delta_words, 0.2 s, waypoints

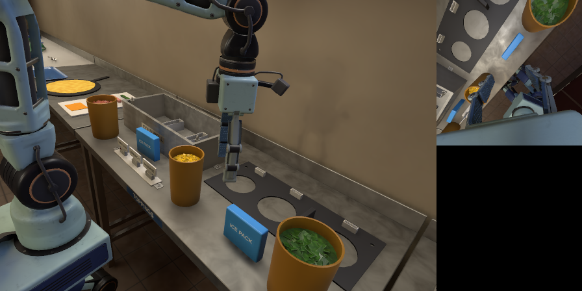R 41 293 488, 0 100 0, 11 0 -99, 84. Base. Camera 509, 4 47 88, 100 -8 0

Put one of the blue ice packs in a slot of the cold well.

R right 9 down 13 near 4 cw 9 close 10
